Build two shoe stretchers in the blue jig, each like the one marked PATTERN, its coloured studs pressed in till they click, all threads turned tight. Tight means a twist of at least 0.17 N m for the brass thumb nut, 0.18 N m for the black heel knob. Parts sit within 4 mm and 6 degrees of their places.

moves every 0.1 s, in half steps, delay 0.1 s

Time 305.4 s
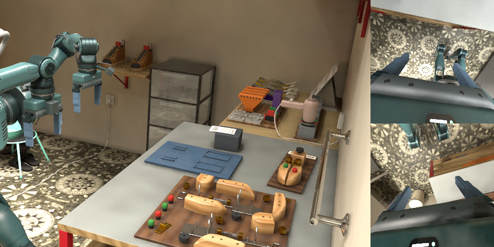C519 R406624554500600500540500592110e366582491 L424621625499600500460500408110e389576690

hold
R500494500 L500494500
R500480500e500482500 L500480500e500482500
R500464500e500464500 L500464500e500464500
R500452500e500454500 L500452500e500454500
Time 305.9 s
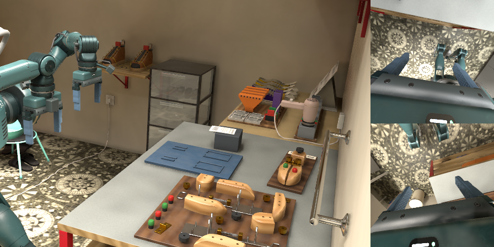C519 R406621554500600500540500592110e366580491 L424617625499600500460500408110e389575690

R500452500e500456500 L500452500e499456498
R500458500e500458500 L500458500e500458500
R500472500e501464497 L500472500e501464502
hold
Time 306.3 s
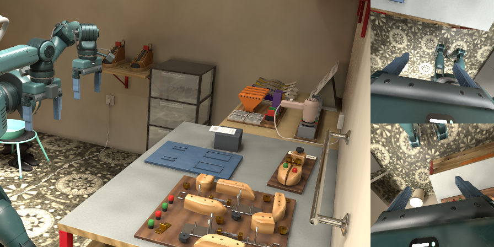C519 R406611554500600500540500592110e366571492 L424608625499600500460500408110e389565690

hold
hold
hold
hold
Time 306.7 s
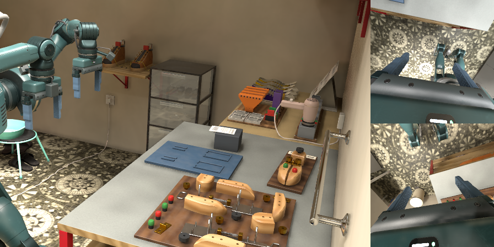C519 R406611554500600500540500592110e366569491 L424608625499600500460500408110e389563690

B500501502
B503504509
B506509522
B510515536
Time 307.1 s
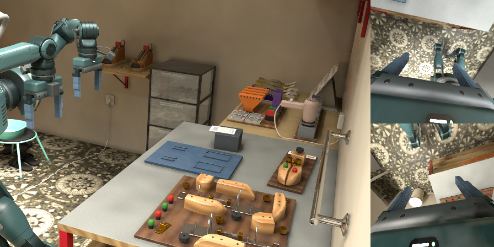C519 R408611556500600500538500592110e367569492 L424607627499600500462500408110e389563691

B513520548
B515525559
B517528567
B518531573
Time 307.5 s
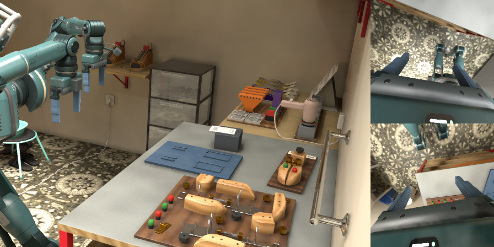C519 R420611575500600500524500597110e387569504 L426607648499600500476500403110e382563704

B519532576
B519532575
B518531572
B517528567
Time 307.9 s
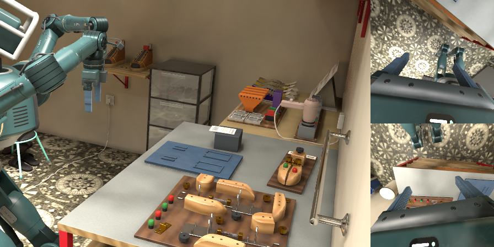C519 R434611606500600500502500600110e417569529 L423607678499600500498500400110e368563723

B515524559
B512520548
B509515537
B506510523
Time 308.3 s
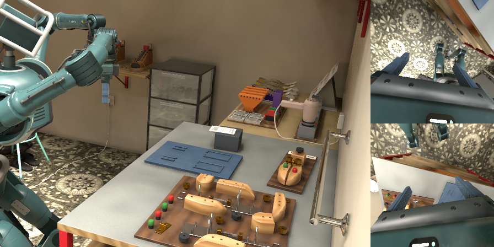C519 R439611631500600500485500599110e436569554 L416608700499600499515500401110e353563736

B503504511
B504502508
B508503518
B515506532
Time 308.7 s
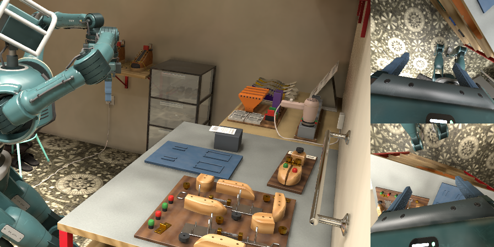C519 R439611636500600500481500598110e441569561 L414607705499600500519500402110e349563739

B521509546
B527511557
B531513566
B533515571
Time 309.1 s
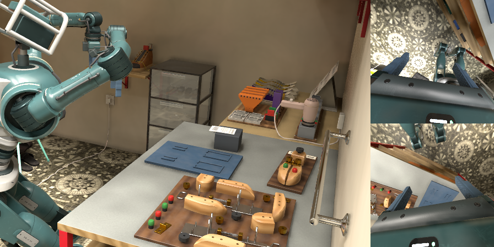C519 R445611654500600500467500594110e455569578 L410607719499600500533500406110e341563742

B534516575
B534516576
B533516575
B531515570
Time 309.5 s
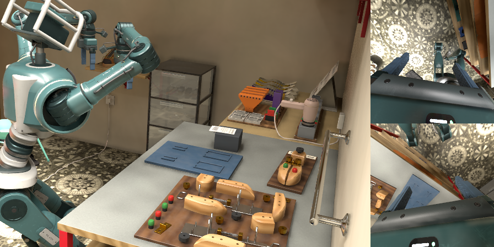C519 R448611683500600500447500585110e474569610 L399607738500600499553500415110e328563746

B528513561
B524510552
B518507541
B512505527
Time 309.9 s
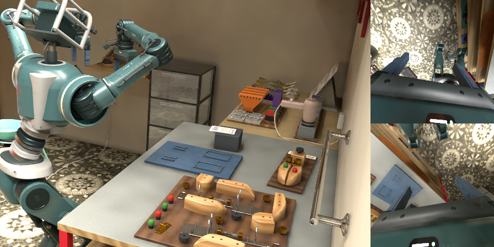C519 R445611707500600500433500574110e485569641 L388608752500600499567500426110e315563747

B506503513
hold
hold
hold
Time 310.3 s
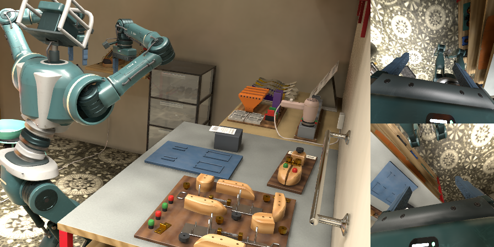C519 R444611711500600500430500572110e486569650 L385607755500600499570500428110e311563747

hold
hold
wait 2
R503500501
R508500502502500503500
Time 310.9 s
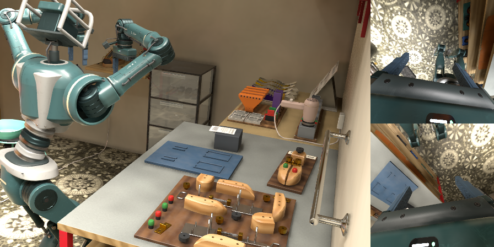C519 R444611711500600500430500572110e486569650 L385607754500600499570500428110e312563747

R519498504504502507500
R532498506505504511500
R548498508507506515500e534534479
R564500507508510516500e541546471
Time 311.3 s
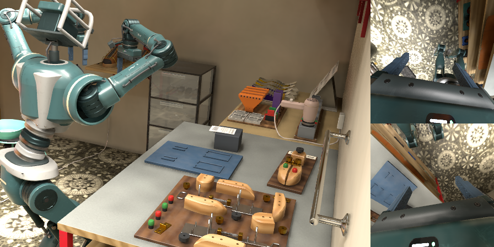C519 R449611712494600503432493573110e489571647 L385607754500600499570500428110e312563747

R581504505512512519500e545552459
R597512500513514520500e546558449
R613520492513518520500e547568439
R627530481513522520500e543572433
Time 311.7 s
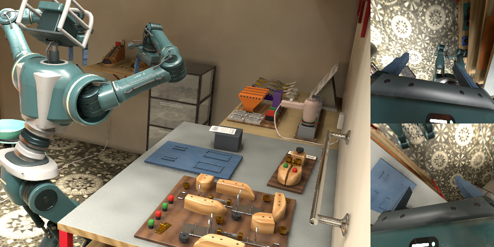C519 R467612713480597513441478578110e498582639 L385607754500600499570500428110e311563747

R642542466512526519500e537574420
R651556447511528517500e529576411
R656568425509532514500e519574403
R656578403505534508500e506570394
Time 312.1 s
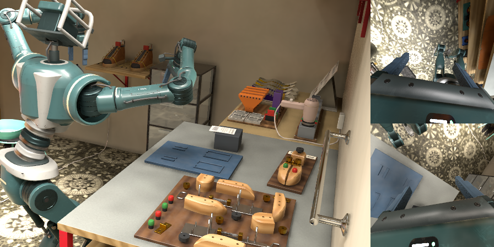C519 R498622704471592526461463585110e506598622 L385607754500600499570500428110e311563747

R655588378502536506500e496562393
R641590356498536504500e485550391
R629590330493538500500e472540390 Le502500499
R613582312488538496500e463530393
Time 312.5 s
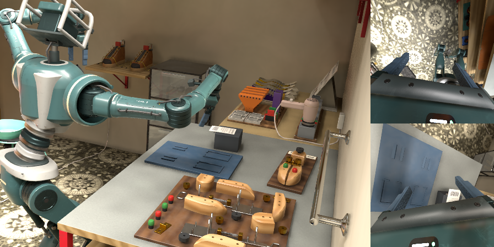C519 R530640676475590535487461591110e506611600 L385608754500600499570500428110e311563747

R593572299482534495500e458512401
R572560293480532494500e451500408
R553544293479530492500e448490415
R536526299476526492500e448482426
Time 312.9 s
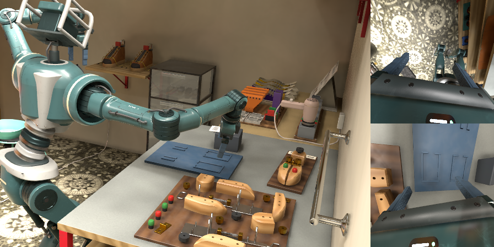C519 R549655633486595528510473596110e496615577 L385607754500600499570500428110e311563747

R523512312476522492500e450476437
R510498330476520492500e453474449
R502488350477516493500e457472459
R496482375480512494500e465470470
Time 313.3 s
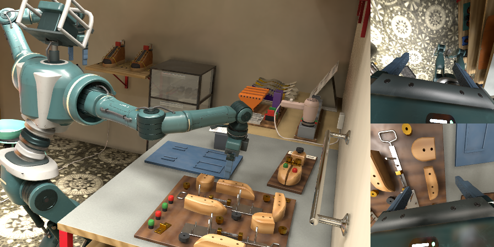C519 R553657594496599513525488596110e486610563 L385607754500600499570500428110e311563747

R494480397482510495500e471472476
R494480423485508495500e480478484
R496484448489506498500e486486490
R497492473e492492495
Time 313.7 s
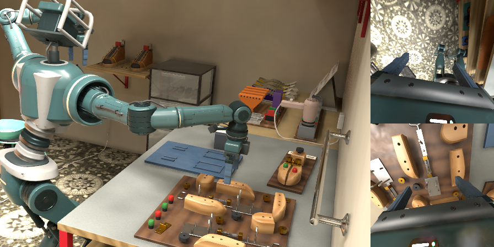C519 R552653574500600501531499595110e479604558 L385607754500600499570500428110e312563747

hold
hold
hold
R500500500
R500500500500500500460
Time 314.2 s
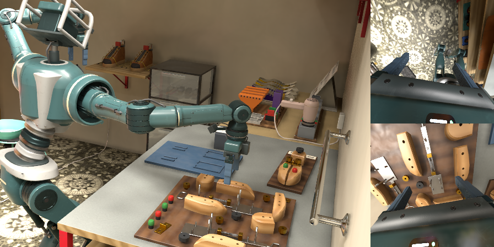C519 R552652572500600500532500595110e478603557 L385607754500600499570500428110e312563747

R500500500500500500460
R500500500500500500460
R500500500500500500460
R500500500500500500460
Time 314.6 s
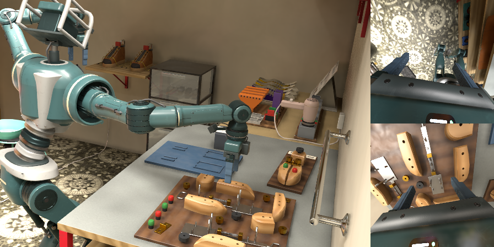C519 R552652572500600500532500595086e478603557 L385607754500600499570500428110e312563747

R500500500500500500460
R500500500500500500460
R500500500500500500463
hold
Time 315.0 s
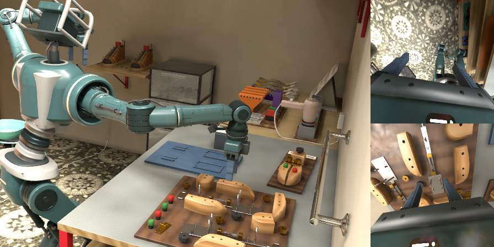C519 R552652572500600500532500595050e478603557 L385607754500600499570500428110e312563747

hold
hold
hold
R501506502
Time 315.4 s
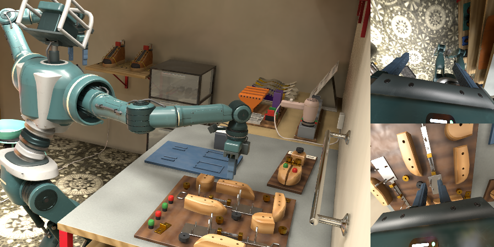C519 R552652572500600500532500595027e478603557 L385607754500600499570500428110e312563747

R505526504
R506548506
R505568504
R502578503499498498500
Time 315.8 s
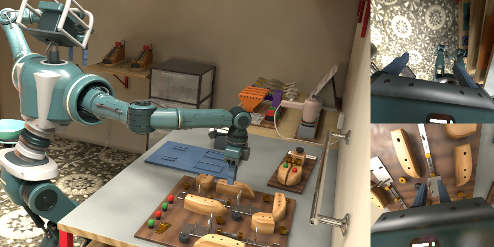C519 R553659572500600500532500595027e479604558 L385607754500600499570500428110e312563747

R500578500
R500568500
R502554499
R502536499
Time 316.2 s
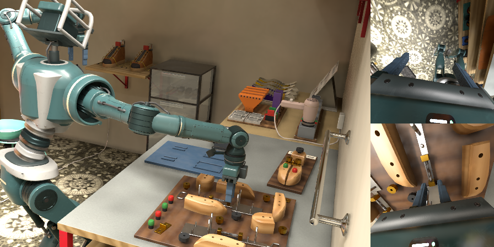C519 R553675573500600500531500595027e480605558 L385607754500600499570500428110e312563747

R499516498
R500504500
hold
hold
R498500501500500500480
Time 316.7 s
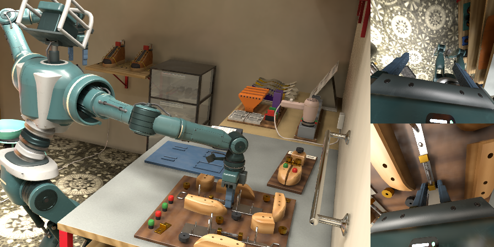C519 R553679572500600500531500595027e481606559 L385607754500600499570500428110e311563747

hold
hold
hold
hold
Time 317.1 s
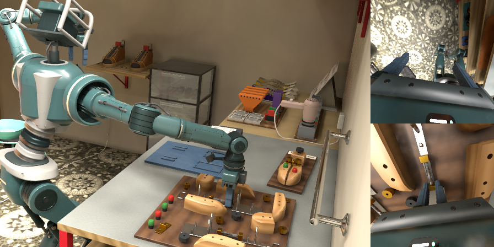C519 R553679573501600500531500595016e481605559 L385607754500600499570500428110e312563747

hold
R500492500
R500472500
R499448510
R496430538
R491434572500502500500
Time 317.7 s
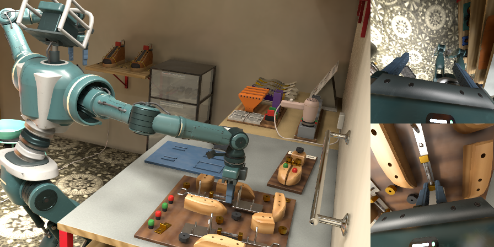C519 R553674573500600500531500595016e480605558 L385607754500600499570500428110e312563747

R485456600
R483478615
R483492622
R483496622
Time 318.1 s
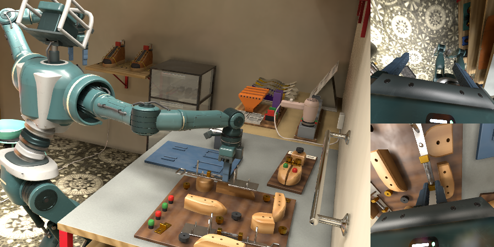C519 R550664593500600499532501595016e482606560 L385607754500600499570500428110e312563747

R482500621500502500500
R481500623
R482498625e545536556
R483498622502500499500e544532565
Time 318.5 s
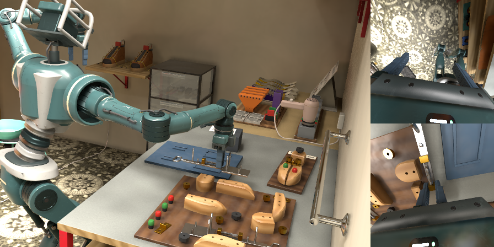C519 R546664619500600499533501594016e490614569 L385607754500600499570500428110e312563747

R481496623
R478500623
R480498622
R481500623
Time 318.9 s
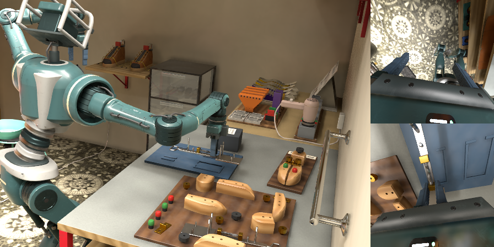C519 R542664645500600499533500594016e499621584 L385607754500600499570500428110e312563747

R482504618500502500500
R482510613
R485520595
R488526571502500499500
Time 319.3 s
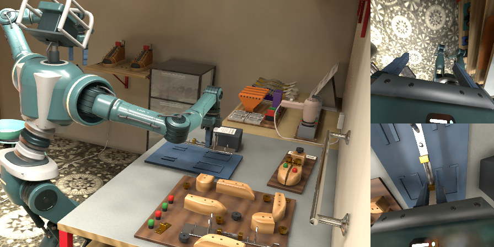C519 R538665670500600499534501594016e505626605 L385607754500600499570500428110e312563747

R494530542
R497526521
R499514506
hold
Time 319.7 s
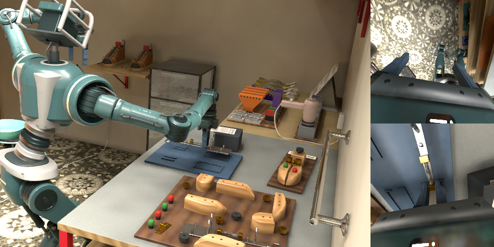C519 R536671681500600500534500594016e506629613 L385607754500600499570500428110e312563747

hold
hold
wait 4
R494500499504500507500
R491504496508500512500
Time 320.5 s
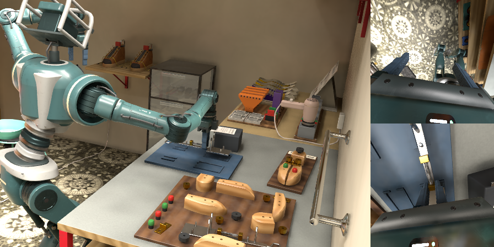C519 R536672681500600500534500594016e505630613 L385607754500600499570500428110e312563747

R493508497505500508500
R499510498502500503500
R502508499500500500500
R503506498500500496500
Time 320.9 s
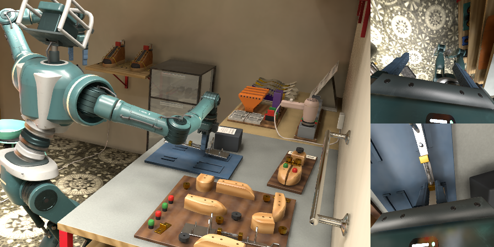C519 R535674681494600504534499594016e505631612 L385607754500600499570500428110e312563747

R502508499497500492500
R500510500496500490500
R500506500497500492500
hold
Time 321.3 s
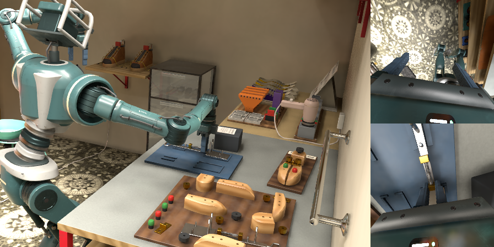C519 R535676681499600502534498594016e505631611 L385607754500600499570500428110e312563747

R500498500
hold
R500500500500500500535
hold
hold
